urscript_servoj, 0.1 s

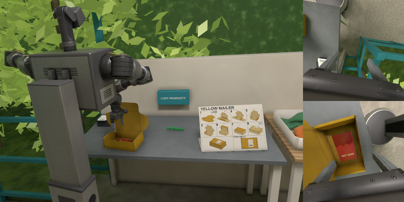R joints 72 -4 -110 86 -71 -16 90, 409 14 942, 0 0 -100, -100 -1 0, 108. L joints 106 71 -118 101 -76 3 125, 433 533 1122, 0 0 -100, -10 99 0, 84. Torso joints 947. Base. Camera -863 -779 1624, 87 36 -33, 36 -93 -8
servoj([1.2606, -0.0681, -1.9125, 1.5016, -1.2308, -0.2851, 1.5681]) # right
rq_move(4) # right
servoj([1.8525, 1.2409, -2.0592, 1.7628, -1.3350, 0.0456, 2.1782]) # left
rq_move(61) # left
set_torso([0.947])
set_base([0.000, 0.000, 0.0000])

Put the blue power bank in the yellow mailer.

servoj([1.2603, -0.0656, -1.9126, 1.5015, -1.2291, -0.2845, 1.5653]) # right
servoj([1.8522, 1.2381, -2.0589, 1.7631, -1.3354, 0.0457, 2.1812]) # left
set_base([0.000, 0.000, -0.0116])
